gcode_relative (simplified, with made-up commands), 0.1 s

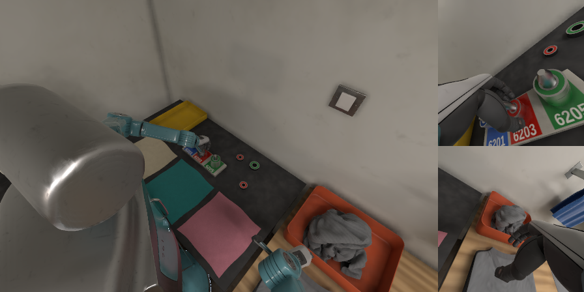R 470 -170 177, 0 0 -100, 100 0 0, 60, tips 15 9 124, 21 84 125, 4 84 125. L 386 455 44, 0 0 -100, -78 -63 0, 48, tips 15 -15 125, 21 -78 126, 4 -79 125. Base. Camera 205 -214 903, 24 60 -76, 93 -36 1

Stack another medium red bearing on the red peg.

T1 G91 G1 X0.0 Y0.0 Z0.0 A0.0 B0.0 C0.0 S59.9
T2 G91 G1 X-0.1 Y-0.1 Z5.9 A0.0 B0.0 C0.0 S48.6
